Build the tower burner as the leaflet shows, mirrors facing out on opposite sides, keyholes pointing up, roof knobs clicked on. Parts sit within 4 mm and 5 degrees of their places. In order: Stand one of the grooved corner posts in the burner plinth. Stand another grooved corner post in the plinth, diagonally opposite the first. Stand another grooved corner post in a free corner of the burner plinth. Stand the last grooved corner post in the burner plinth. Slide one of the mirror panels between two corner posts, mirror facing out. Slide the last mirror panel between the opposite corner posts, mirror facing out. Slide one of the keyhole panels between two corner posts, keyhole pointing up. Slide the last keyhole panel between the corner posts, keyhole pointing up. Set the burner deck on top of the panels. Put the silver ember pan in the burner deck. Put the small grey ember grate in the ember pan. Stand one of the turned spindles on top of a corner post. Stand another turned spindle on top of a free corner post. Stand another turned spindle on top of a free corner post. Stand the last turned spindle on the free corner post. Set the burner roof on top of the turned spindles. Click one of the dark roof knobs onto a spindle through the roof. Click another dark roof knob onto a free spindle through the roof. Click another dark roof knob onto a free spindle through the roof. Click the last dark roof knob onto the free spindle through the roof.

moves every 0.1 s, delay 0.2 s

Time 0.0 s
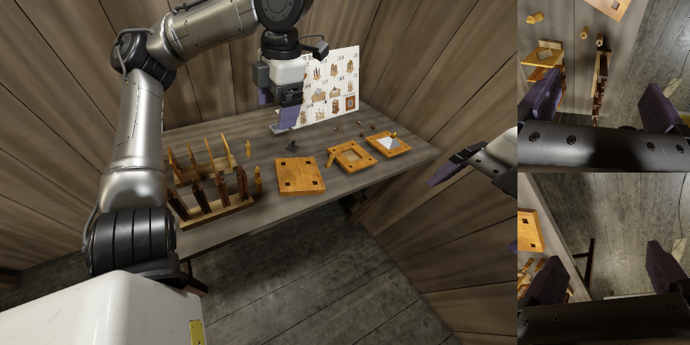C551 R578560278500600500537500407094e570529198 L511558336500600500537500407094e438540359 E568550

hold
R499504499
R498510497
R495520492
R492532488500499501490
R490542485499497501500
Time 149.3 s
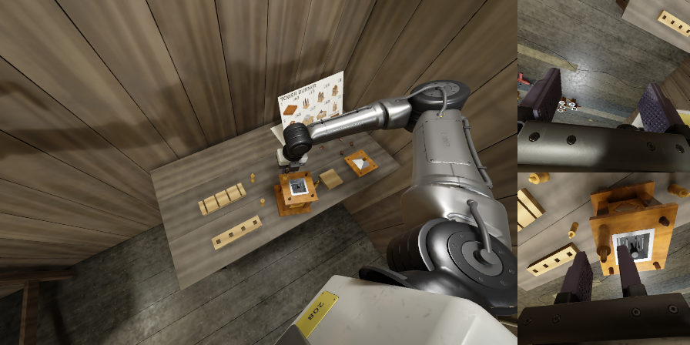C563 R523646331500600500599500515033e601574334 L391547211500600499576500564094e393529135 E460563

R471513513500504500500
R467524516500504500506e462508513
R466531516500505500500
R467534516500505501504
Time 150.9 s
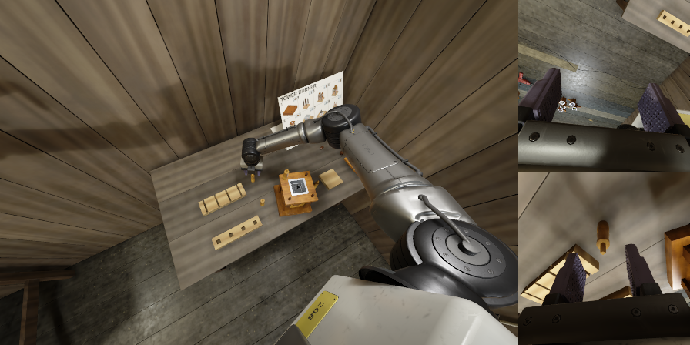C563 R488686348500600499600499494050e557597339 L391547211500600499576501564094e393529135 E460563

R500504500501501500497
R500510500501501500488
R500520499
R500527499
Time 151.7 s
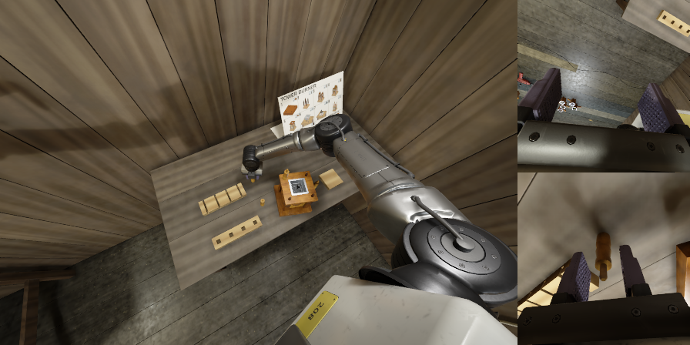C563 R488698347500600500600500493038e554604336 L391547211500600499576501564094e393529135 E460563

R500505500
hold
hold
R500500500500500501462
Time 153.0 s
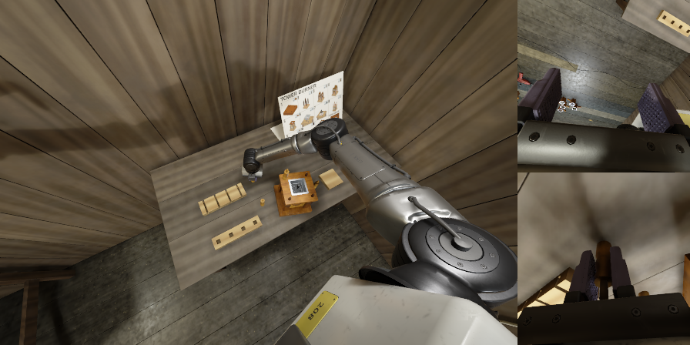C563 R488702347499600500600501493019e552606335 L391547211500600499576501564094e393529135 E460563

R506473504500499500500
R512463506
R520459508499497499500e529472510
R527459511499496499500e532470509
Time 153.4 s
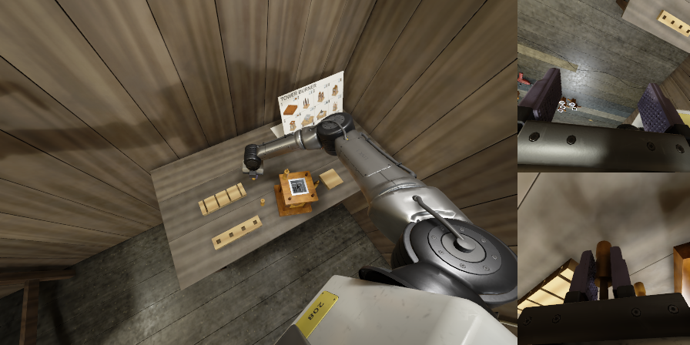C563 R489694348499600501600501494018e555603337 L391547211500600499576500564094e393529135 E460563

R531461513500496500500
R535464512500496500500
R538466509500496500500
R539468505500496500500
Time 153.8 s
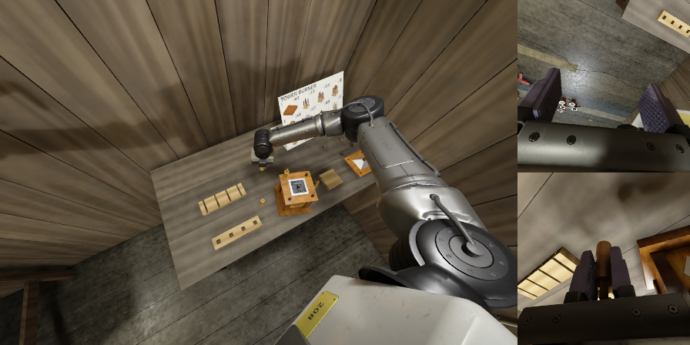C563 R501677353499600501600501499018e569591340 L391547211500600500576500564094e393529134 E460563

R540470498499496499500
R541471492499496499500
R541474485500496500500
R541477479500496500500
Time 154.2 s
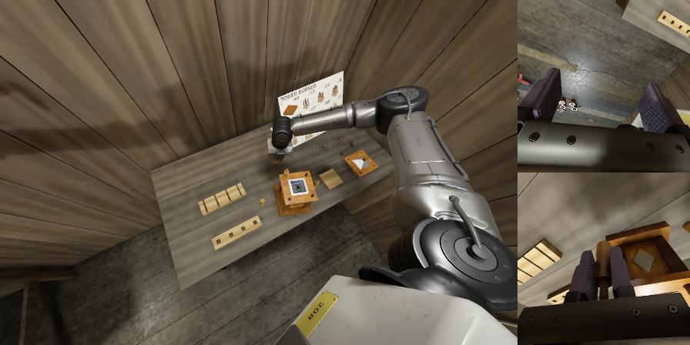C563 R518663354500600500600500506018e588582338 L391547211500600500576500564094e393529134 E460563

R540481474500496499500
R538483472499496499500
R534488472499497500500
R529494475500498500500
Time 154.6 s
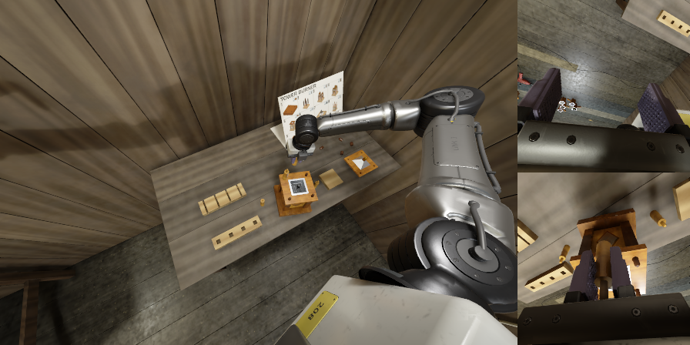C563 R536653344500600501599500512018e607576330 L391547211500600500576500564094e393529134 E460563

R519502483
R510507490
R504505496
hold
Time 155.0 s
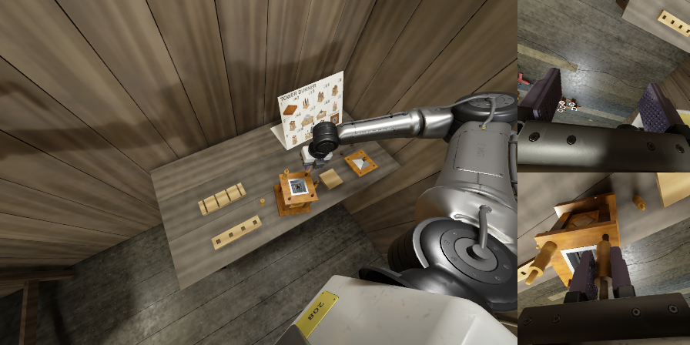C563 R546652335500600500599500514018e620573322 L391547211500600499576500564094e393529135 E460563

R500500500
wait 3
R500501500
R500503500
R500505500
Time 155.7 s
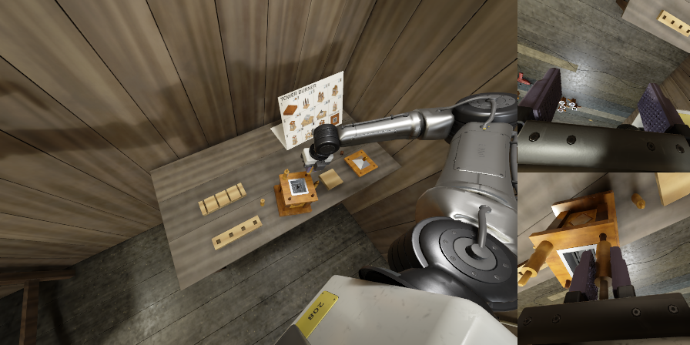C563 R547652334500600500599500514018e620573321 L391547211500600499576501564094e393529135 E460563

R499506501
R499506501
R500505500
R500505500
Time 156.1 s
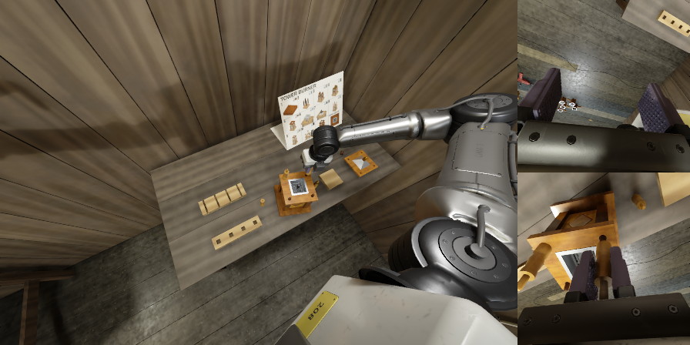C563 R547654335500600500599500514018e620573322 L391547211500600499576501564094e393529135 E460563

R500506500
R500506500
R501505500
R500505500
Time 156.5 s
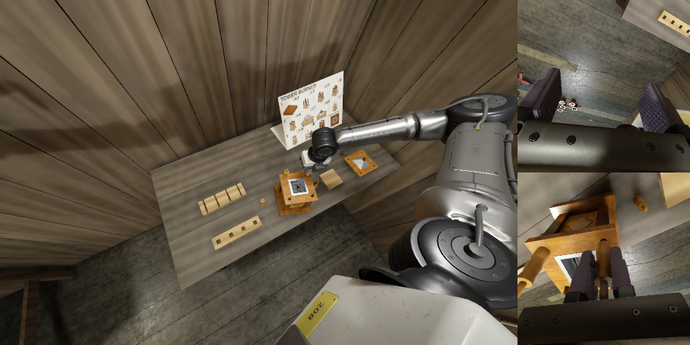C563 R547657335500600500599500514018e619574322 L391547211500600499576501564094e393529135 E460563

R500506500
R500505500
hold
hold
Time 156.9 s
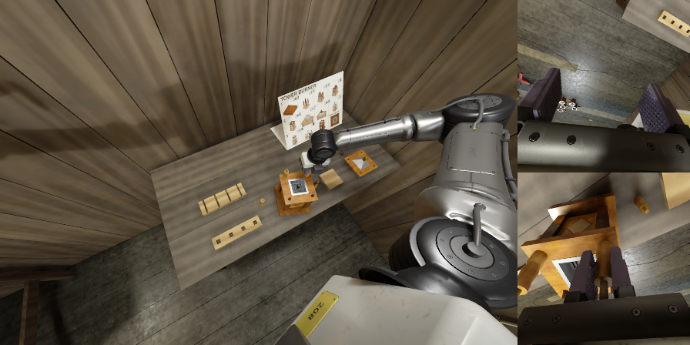C563 R547659335500600500599500514018e618575323 L391547211500600499576501564094e393529135 E460563

hold
R500500500500500500514
hold
hold
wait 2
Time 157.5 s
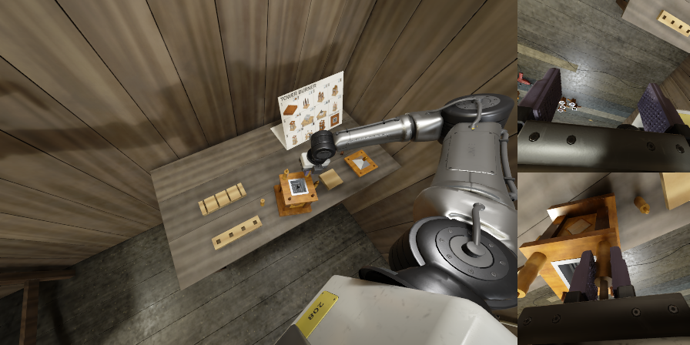C563 R547660335500600500599500514022e618575323 L391547211500600499576501564094e393529135 E460563

hold
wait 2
R500493500
R500485500
R500473500
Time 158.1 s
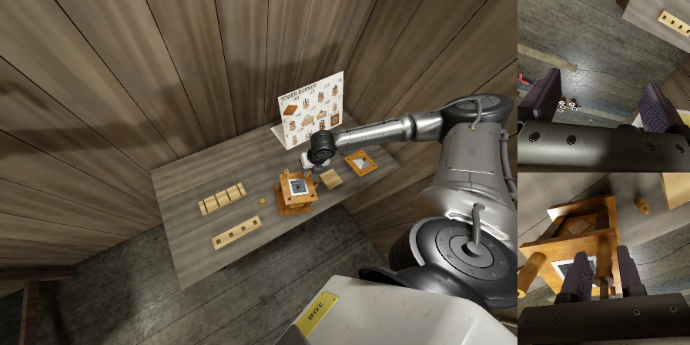C563 R547659335500600500599500514032e618575323 L391547211500600499576501564094e393529135 E460563

R499465499500499500509
R493468495500498500500
R485476490500496500518
R475485482500494500500e485499514
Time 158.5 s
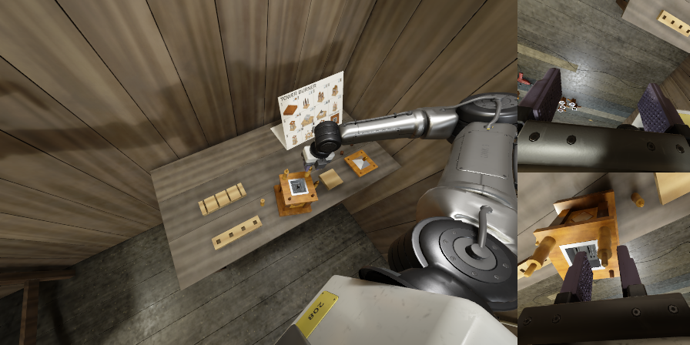C563 R547647334500600501599500515033e621572321 L391547211500600499576500564094e393529135 E460563

R470491478500493500500e476500519
R474495482500495500500
R483499488
R493500494499499500500
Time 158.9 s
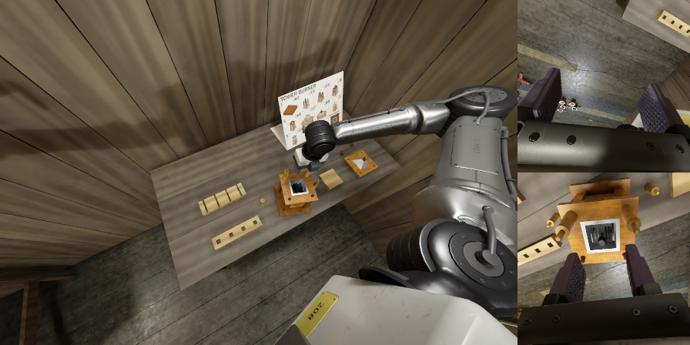C563 R536641327500600501597500524050e616572325 L391547211500600499576501564094e393529135 E460563

R498500498
hold
hold
B500497500
B498489500
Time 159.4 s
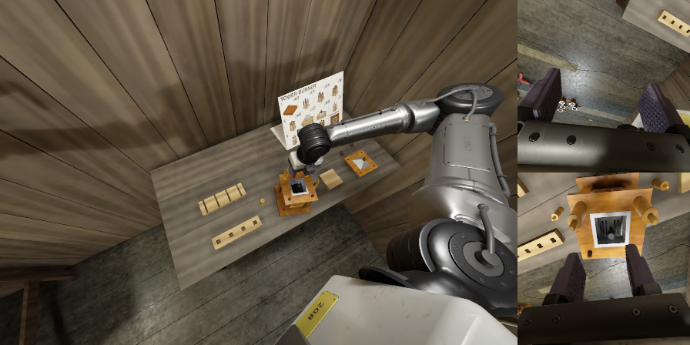C563 R533641324500600500597500525050e611572328 L391547211500600499576501564094e393529135 E460563

B494477500
B491464500
B490454501
B488446501
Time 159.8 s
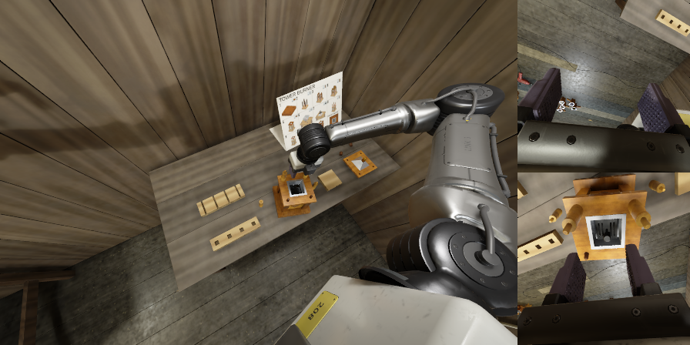C562 R540645324500600500597500526050e620576329 L400550210500600499576501565094e403533134 E460563

B486440501
B486437501
B486437501
B486440501
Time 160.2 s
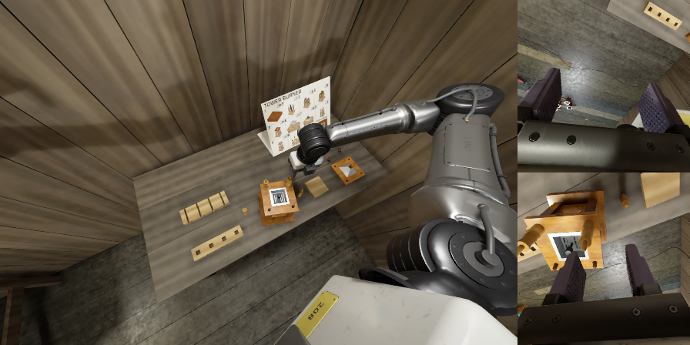C563 R541643325500600500597500524050e620574328 L398549213500600499577501564094e400531136 E460563

B487445501
B488452501
B491461501
B494471500
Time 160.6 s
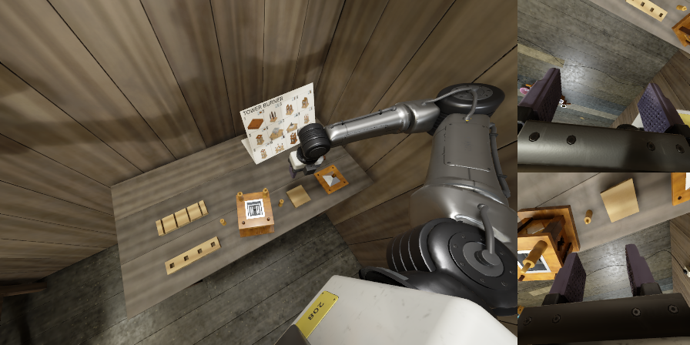C563 R541640327500600500597500526050e619571331 L400546213500600499576500565094e403528136 E460563

B496483500
hold
hold
hold
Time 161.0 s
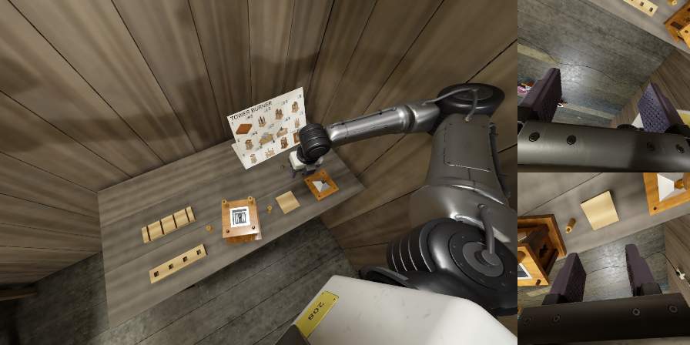C563 R540645320500600500597500525050e618576323 L399551206500600500576500565094e400534130 E460563

hold
hold
hold
R497504498
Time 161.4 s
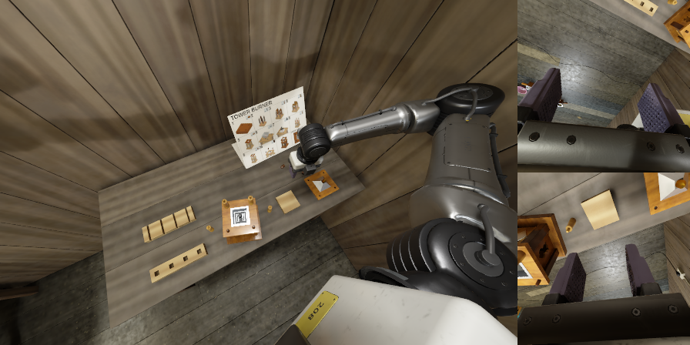C563 R539645320500600500597500525050e618576323 L398551206500600499576501564094e400534130 E460563

R493510495
R487519491500498500500
R482527487500496500500
R478534484500495500500
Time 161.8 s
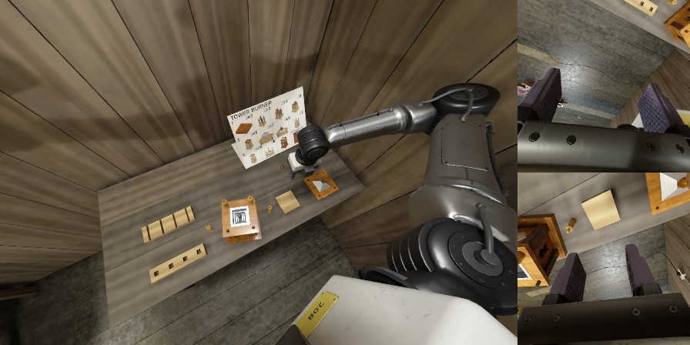C563 R539646319500600500597500525050e616577324 L398551206500600499576500564094e400534130 E460563

R476537482500495500500
R475538482500494501500
R476538482500494500500e462523510
R477539482500494500500e461524507
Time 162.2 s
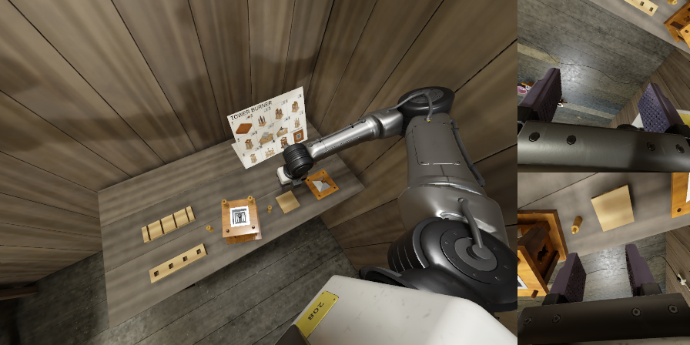C563 R531659313500600500595500530050e603585330 L398551206500600499576501564094e400533130 E460563

R478539484500494500500e464525504
R481538486500495500500e469526500
R485534489500496501500e475522498
R491525493
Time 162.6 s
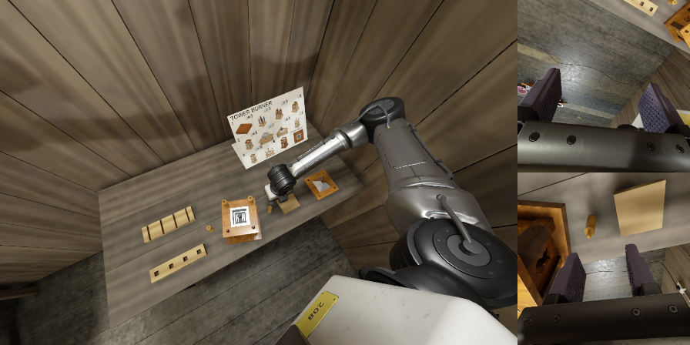C563 R519678305500600500592500540050e587596334 L398551206500600499576501564094e400534130 E460563

R497516497500499500500
R500508500
hold
hold
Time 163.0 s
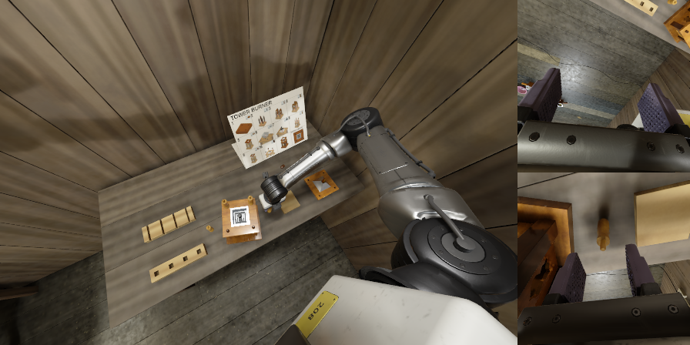C563 R515690301500600500590500543050e579603333 L398551206500600499576501564094e400533130 E460563

hold
R499504500500500500497
R499510500500500500488
R499519500
R499526500
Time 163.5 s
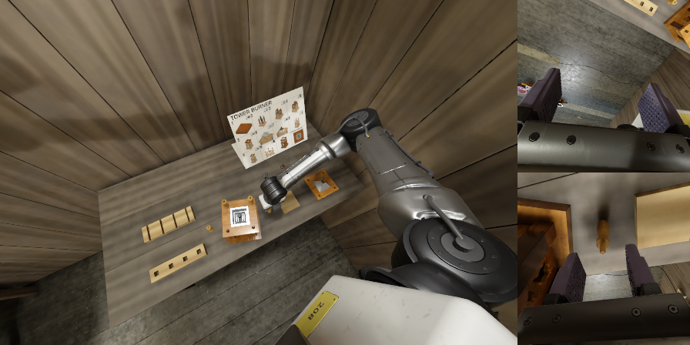C563 R515691302500600500590500544050e578604332 L398551206500600499576500564094e400534130 E460563

R500528500
R500525500
R500518500
R500512500
